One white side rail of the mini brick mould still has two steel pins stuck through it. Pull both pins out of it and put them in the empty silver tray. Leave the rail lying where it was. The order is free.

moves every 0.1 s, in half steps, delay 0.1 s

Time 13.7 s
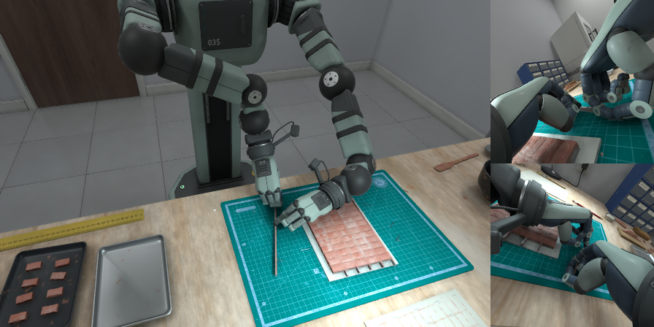C541 R522635367535594497492500400000t515535590i516545592m505536561r492534554e452555392 L518632350426566486543562566000t518463567i514460604m505463563r491466556e561590431

R508498503t501500500i500497499m500500497 L496506506
R509498500t500502499i500496498r500500498
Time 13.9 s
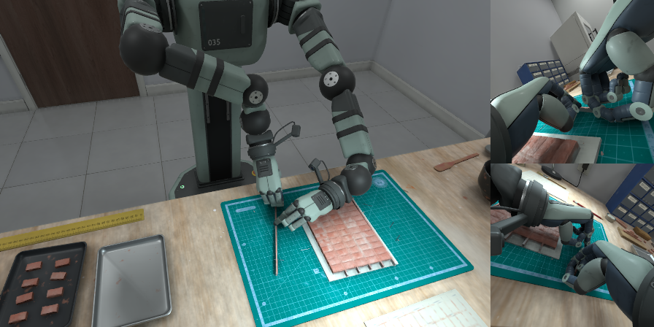C541 R523635367535594497492500400000t515534590i516544591m505536560r492534553e453555392 L519632350427566486543562566000t518463567i514460604m505463563r491466556e561590431

R509498500m500500497r500500498
R509498500t500503499r500500498
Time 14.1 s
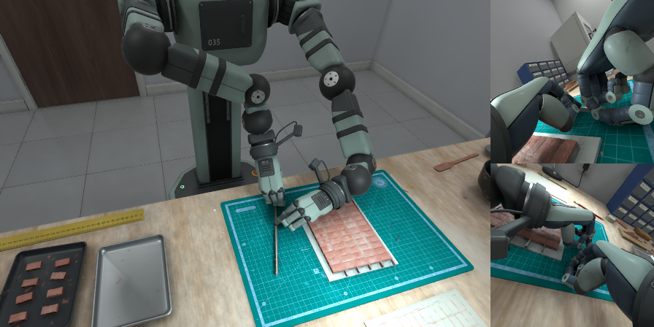C541 R524635367534594497492500400000t515534590i516543591m505536558r492534552e454555392 L519632350427566486543562566000t518463567i514460605m505463563r491466556e561590431

R509496500m500500497r500500498
R507498501r500501498
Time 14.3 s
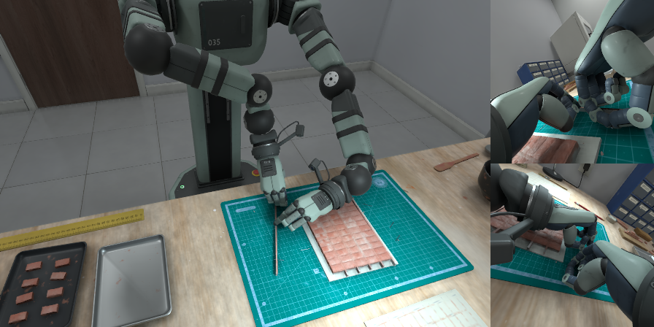C541 R525635367534594497492500400000t515534590i516543591m505537557r492534551e455555392 L519632350427566486543562566000t518463567i514460605m505463563r491466556e561590431

R503498501m500501498
hold
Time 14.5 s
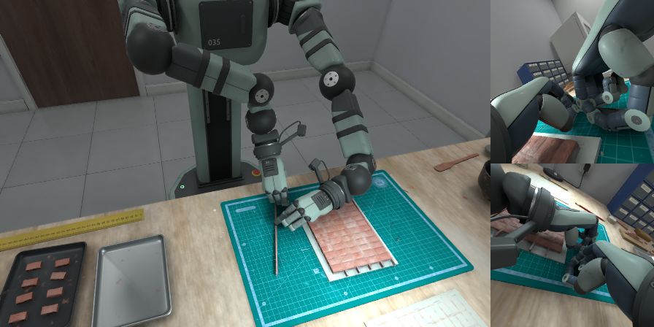C541 R526635367534594497492500400000t515534590i516543591m505537555r492534549e456555393 L519632350426566486543562566000t518463567i514460605m505463563r491466556e561590431

Rr500501499 Li500502499
R498498501
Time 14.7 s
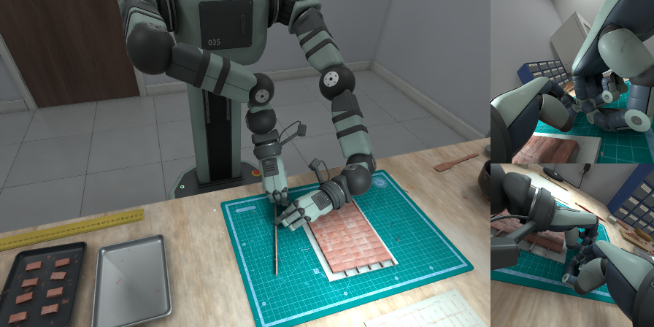C541 R526635367534594497492500400000t515534590i516543591m505537554r492535549e456555393 L519632350426566486543562566000t518463567i514460605m505463563r491466556e561590431

R500490500 Li500501500
R499480498
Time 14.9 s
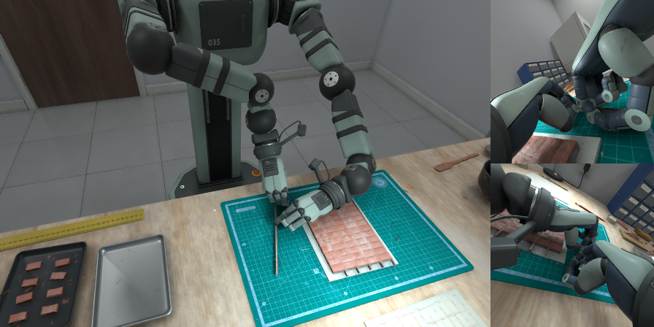C541 R526635367534594497492500400000t515534590i516543591m505537554r492536548e456555393 L518632350426566486543562566000t518463567i515460604m505463563r491466556e561590431

R484470490500500504500
R465466479501500506500e470478493
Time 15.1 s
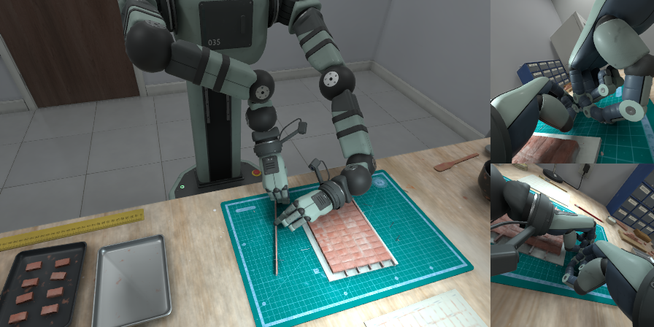C541 R526633367535594497492500400000t515534590i516543591m505537554r492536548e455554393 L519632350426566486543562566000t518463567i514460605m505463563r491466556e561590431

R440468465500500509500e447480488
R422474452500500509500
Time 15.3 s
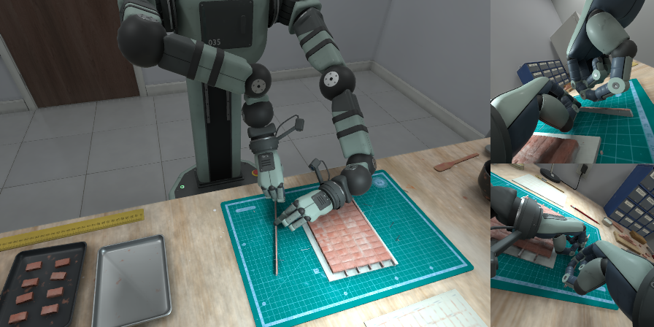C541 R521628364532595498492500400000t515534590i516543591m505537554r492536548e453551392 L519632350426566486543562566000t518463567i514459605m505463563r491466556e561590431

R413480447501500511500
R413486447501500511500 Li500502499
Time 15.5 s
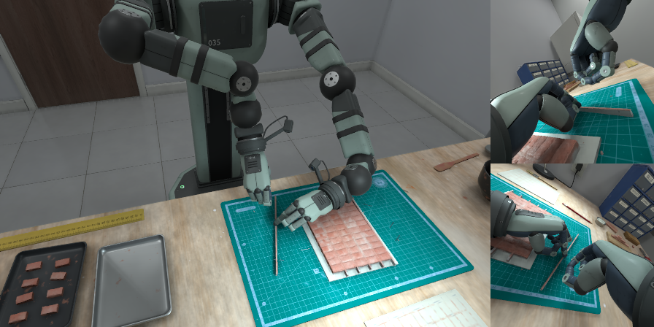C541 R515626360529596497492500400000t515534590i516543591m505537554r492536548e446549391 L519632350427566486543562566000t518463567i514459605m505463563r491466556e561590431

R413490447501500511500
R413492447501500511500
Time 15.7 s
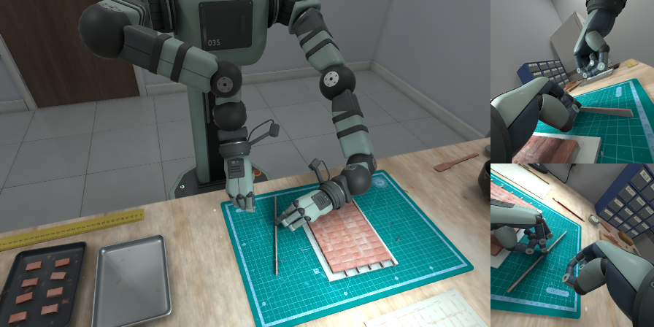C541 R503625353524597498492500400000t515534590i516543591m505537554r492536548e438547390 L519632350427566486543562566000t518463567i514460604m505463563r491466556e561590431

R413494447501500511500e434500502
R413496447501500511500e439502504
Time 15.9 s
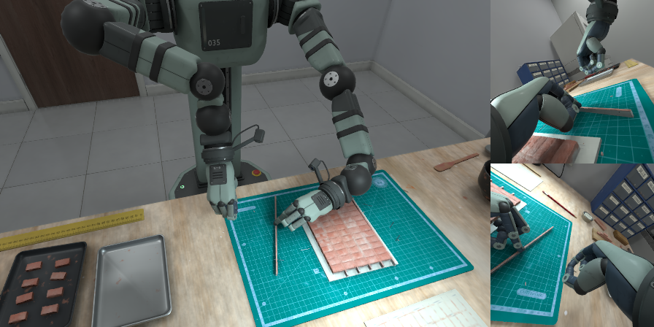C541 R496624349521598498492500400000t515534590i516543591m505537554r492536548e431545390 L518632350427566486543562566000t518463567i515460604m505463563r491466556e561590431

R413498447501500511500
R412500446501500511500
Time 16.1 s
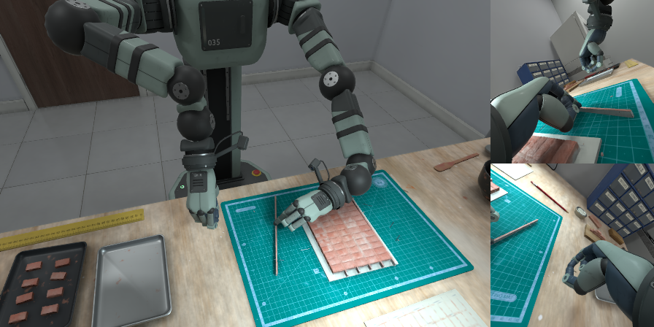C541 R484624342517599499492500400000t515534590i516543591m505537554r492536548e424545391 L518632350427566486543562566000t518463567i515461604m505463563r491466556e561590431

R413502447501500511500 Li500501499
R413506447501500511500
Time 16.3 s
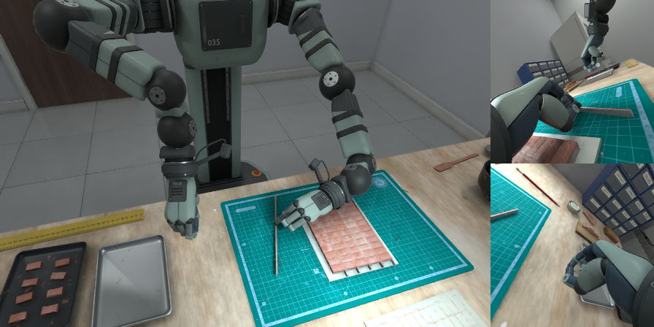C541 R474624336513599500492501400000t515534590i516543591m505537554r492536548e419545391 L518632350427566486543562566000t518463567i515461604m505463563r491466556e561590431

R416510448498500510500
R416512448498500510500
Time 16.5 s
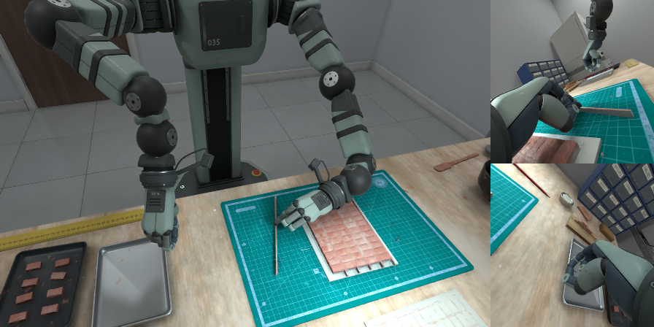C541 R464625331509600500492500400000t515534590i516543591m505537554r492536548e415545392 L518632350427566486543562566000t518463567i515461604m505463563r491466556e561590431

R422518452501500511500e485520501
R432524458500500509500
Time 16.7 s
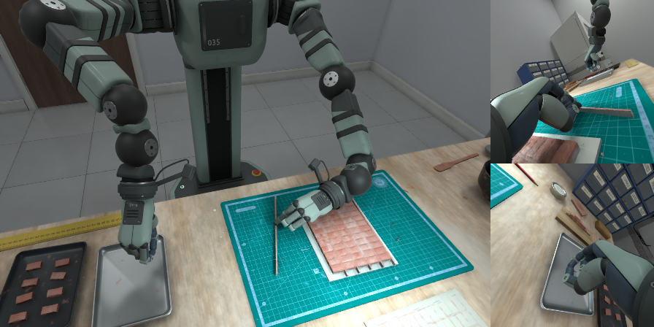C541 R455626325505600499493500400000t515534590i516543591m505537554r492536548e412545393 L518632350427566486543562566000t518463567i515461604m505463563r491466556e561590431

R451530469499500507500 Li500500499
R469530482500500504500 Li500500499
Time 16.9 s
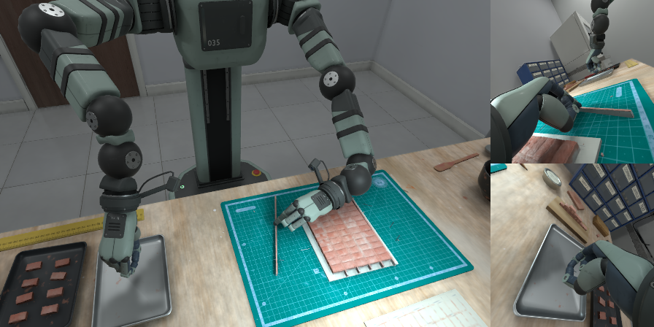C541 R448629321502600500492500400000t515534590i516543591m505537554r492536548e411548393 L518632350427566486543562566000t518463567i515461604m505463563r491466556e561590431

R487526493 Li500499499
R497518499
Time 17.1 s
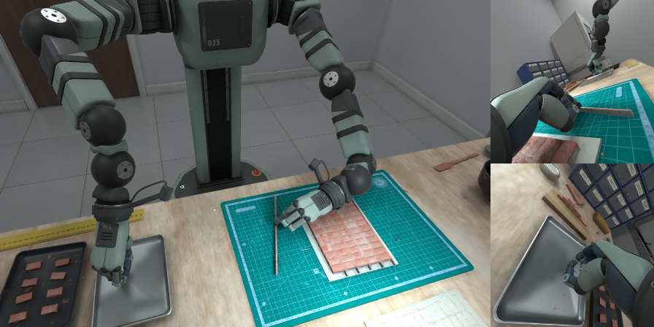C541 R445633319501600500493500400000t515534590i516543591m505537554r492536548e411550393 L518632350427566486543562566000t518463567i515461604m505463563r491466556e561590431

R502510504 Li499498500
R502504504t500502499i500499499m500500502r500499502
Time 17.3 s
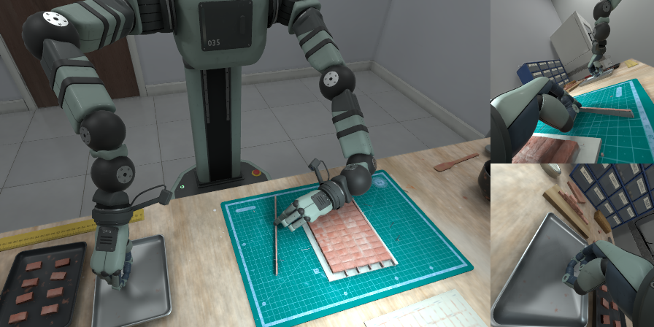C541 R445635319501600500493500400000t515534590i516543591m505537554r492536548e411551393 L518632350427566486543562566000t518463567i515461604m505463563r491466556e561590431

Rt501500500i500501500m500501503r500499504 Li499497500
Rt500497500i500503500m500499506r500499505 Li499497500
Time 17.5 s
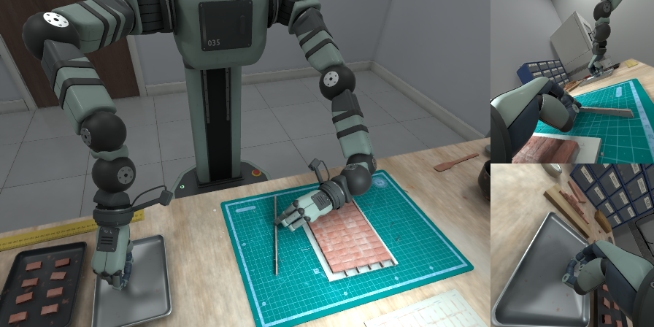C541 R445635319501600500493500400000t514534590i516543591m505537555r492535549e411551393 L518632350427566486543562566000t518463567i514460604m505463563r491466556e561590431

Rt500494500i499506500r500499504 Li499496500
Rt500492500i499508500m500500502r500499503 Li499496500
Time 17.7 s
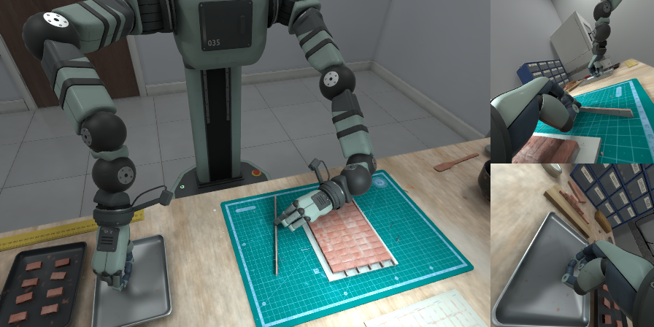C541 R445635319501600500493500400000t515532590i516545591m505537559r492534552e411551393 L518632350427566486543562566000t518463567i514460605m505463563r491466556e561590431

Rt500495500m500500502 Li499496500
Rr500500502 Li499496500
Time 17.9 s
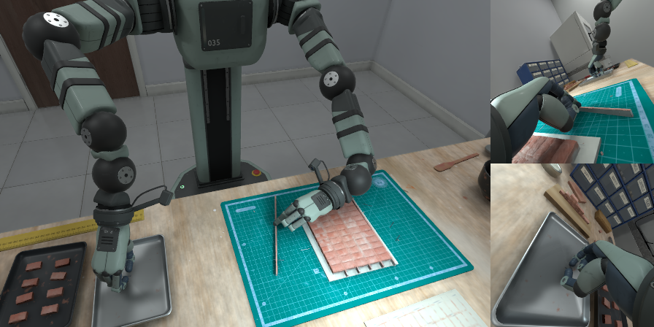C541 R445635319501600500493500400003t515528590i515550591m505537560r492534554e411551393 L518632350427566486543562566000t518463567i514459605m505463563r491466556e561590431

Rr500500501 Li499496500
Rm500500501 Li499496500
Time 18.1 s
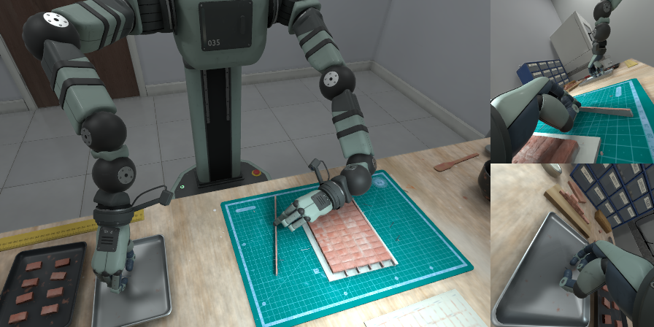C541 R445635319501600500493500400005t515527590i515552592m505537561r492534555e411551393 L518632350427566486543562566000t518463567i514458605m505463563r491466556e561590431

Rm500500501 Li499496500
Rt500500501
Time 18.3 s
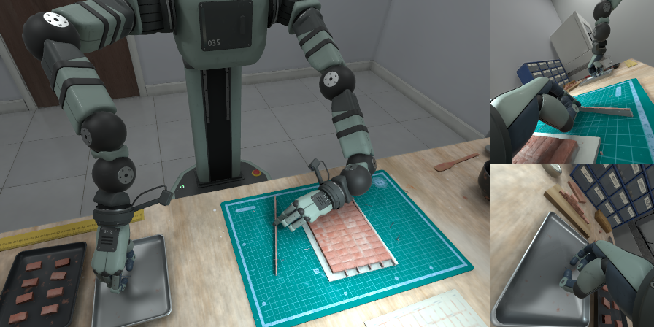C541 R445635319501600500493500400005t515526590i515553592m505537562r492534555e411551393 L518632350427567486543561566000t518463567i514458605m505463563r491466556e561590431

Li499497500
Li499497500
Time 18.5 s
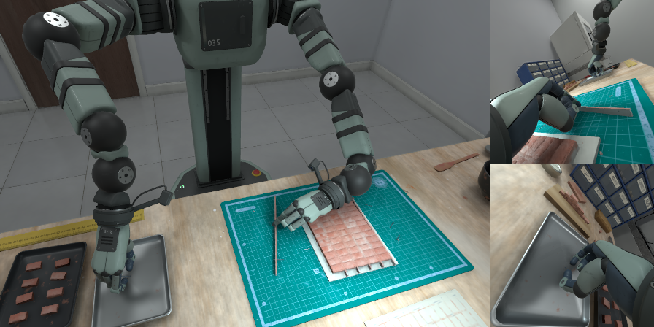C541 R445635319501600500493500400006t515526590i515553592m505537562r492534555e411551393 L518632350427567486543561566000t518462567i514457605m505463563r491466556e561590431

hold
Li499498500
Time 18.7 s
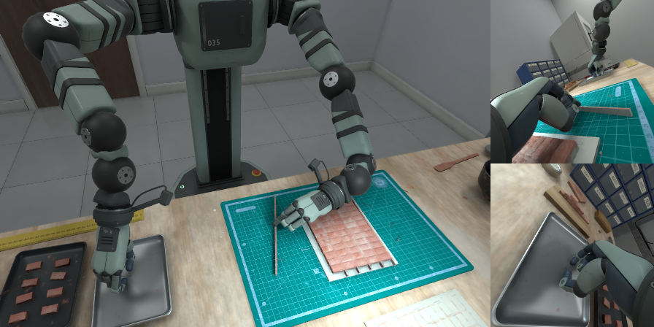C541 R445635319501600500493500400006t515526591i515553592m505537562r492534555e411551393 L518632350427567486543561566000t518462567i514457605m505463563r491466556e561590431

R503500501
hold
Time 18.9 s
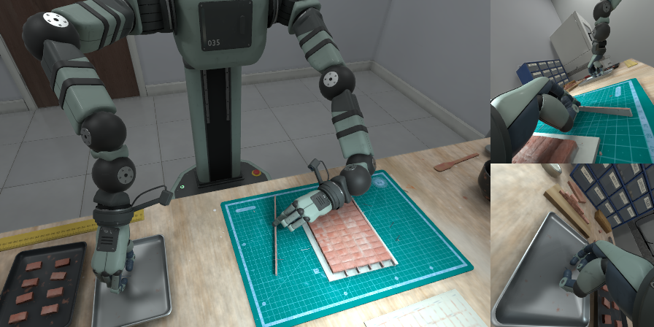C541 R445635319501600500493500400005t515526591i515553592m505537562r492534555e411551393 L518633350427566486543561566000t518462567i514456606m505463563r491466556e561590431

hold
hold
R501492502 Li500499499
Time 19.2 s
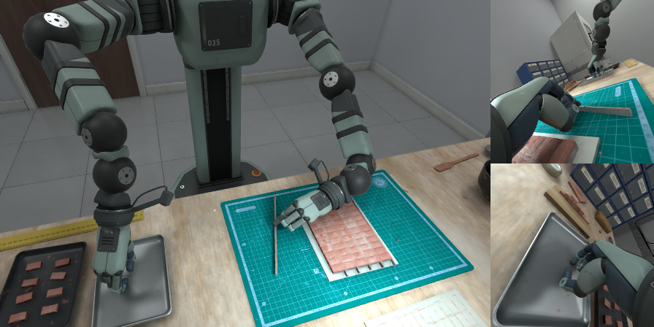C541 R446635319501600500493500400005t515526591i515553592m505537562r492534555e411551392 L518633350427566486543561566000t518462567i514456606m505463563r491466556e561590431

R504484503
R520472504499500498500 Li500499499
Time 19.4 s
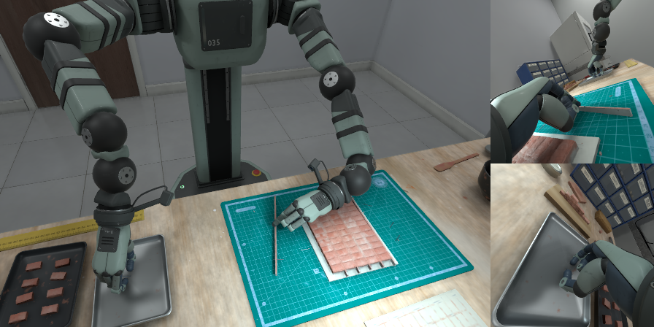C541 R446635319501600500493500400005t515526591i515553592m505537562r492534555e411551393 L518633350427566486543561566000t518462567i514456606m505463563r491466556e561590431

R539466507499500494500 Li500499499
R568468511500500491500
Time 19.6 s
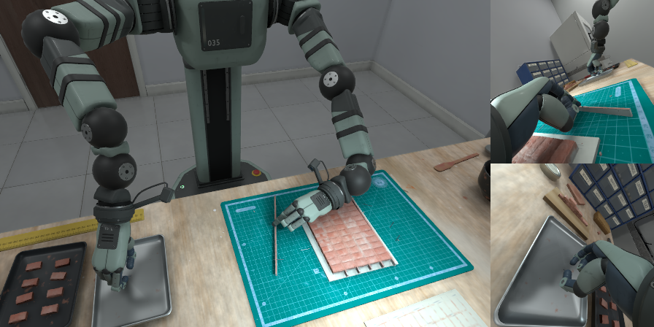C541 R447632319501600500493500400005t515526591i515553592m505537562r492534555e412550393 L518633350427567486543561566000t518462567i514457605m505463563r491466556e561590431

R588474514501500488500 Li499499499
R600482517500500487500
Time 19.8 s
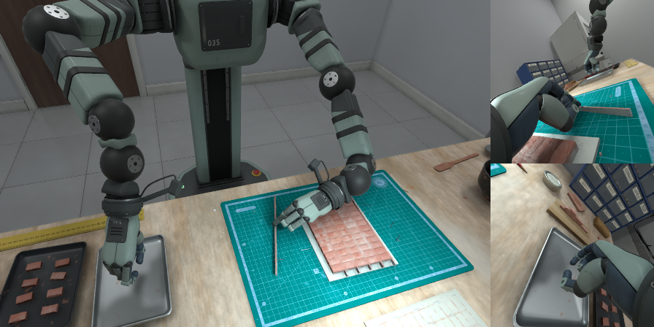C541 R451629320504600499493500400005t515526591i515553592m505537562r492534555e414548392 L518633350427566486543561566000t518462567i514457605m505463563r491466556e561590431

R603486518498500487500e551508490
R603492518498500487500 Li500500499
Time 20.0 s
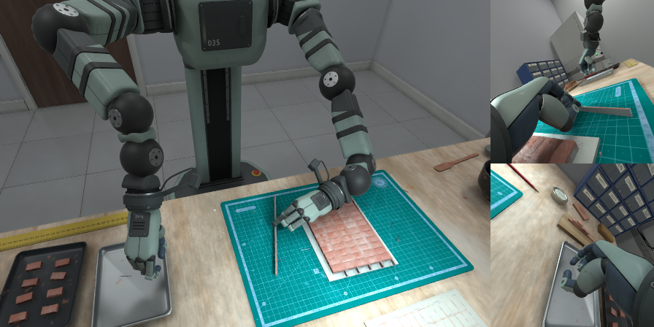C541 R465626322510600499493500400005t515526591i515553592m505537562r492534555e419547391 L518632350427566486543562566000t518462567i514457605m505463563r491466556e561590431

R602494516499500485500
R602496516499500485500
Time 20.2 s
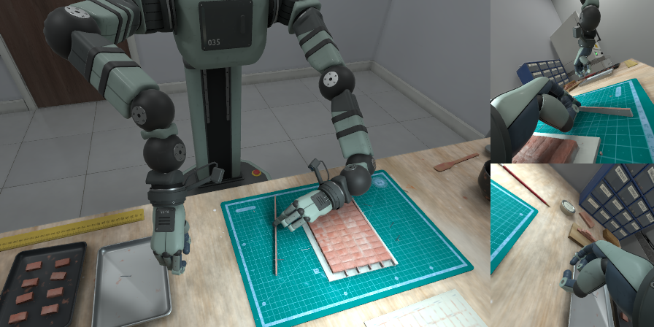C541 R476625323514599499493500400005t515526591i515553592m505537562r492534555e424548390 L518632350427566486543562566000t518462567i514457605m505463563r491466556e561590431

R602498516500500487500
R602502516500500487500
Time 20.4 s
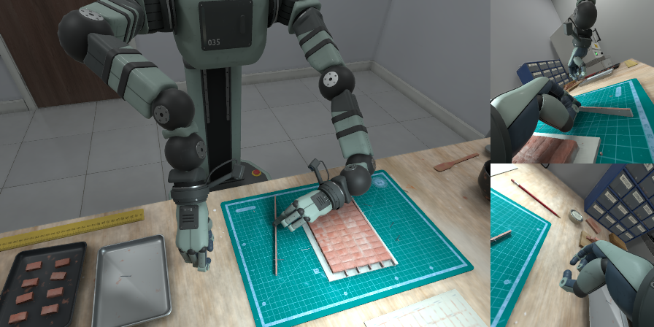C541 R487625324520598499493500400005t515526591i515553592m505537562r492534555e431549389 L518632350427566486543562566000t518462567i514457605m505463563r491466556e561590431

R599504515498500487500
R595506515498500487500
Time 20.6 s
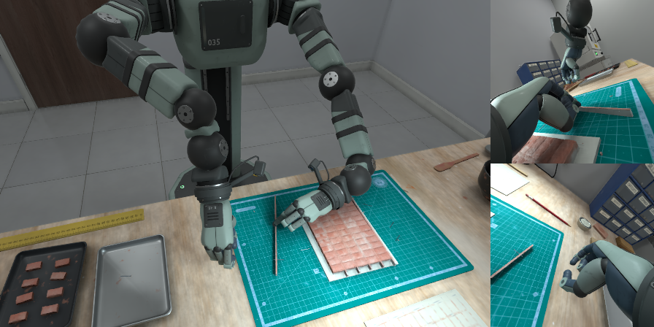C541 R498625326524597499493501400005t515526591i515553592m505537562r492534555e438551389 L518632350427566486543562566000t518462567i514458605m505463563r491466556e561590431

R585510513498500487500e561532510
R566514512499500489500
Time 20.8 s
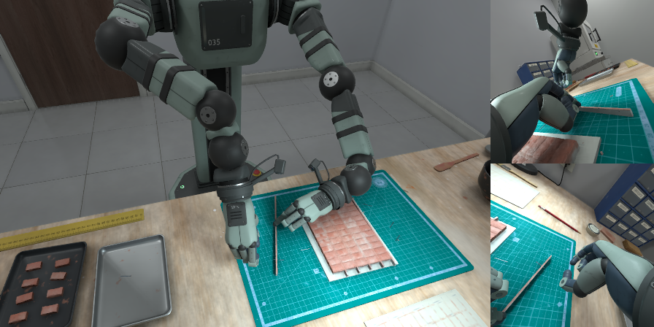C541 R509626327529596498493500400005t515526591i515553592m505537562r492534555e445553390 L518632350427566486543562566000t518462567i514458605m505463563r491466556e561590431

R544516507498500492500
R522510504 L496504506
